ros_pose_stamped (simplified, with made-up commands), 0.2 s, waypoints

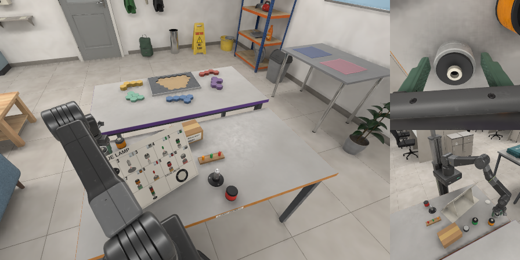R 765 57 22, 0 0 -100, -49 -87 0, 74. Base. Head -31 43. Camera -96 -43 835, 62 -38 -68, -52 -85 0
pose: {position: {x: 0.7650, y: 0.0571, z: 0.0223}, orientation: {x: 0.967, y: -0.255, z: -0.002, w: 0.000}}
gripper: {position: 0.0743}
base: {forward: 0.0000, left: 0.0000, turn_left: 0.000}
head: {pan: -0.550, tilt: 0.750}

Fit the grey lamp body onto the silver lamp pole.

pose: {position: {x: 0.7653, y: 0.0577, z: 0.0220}, orientation: {x: 0.967, y: -0.255, z: 0.002, w: 0.002}}
gripper: {position: 0.0703}
base: {forward: -0.0003, left: -0.0001, turn_left: 0.000}
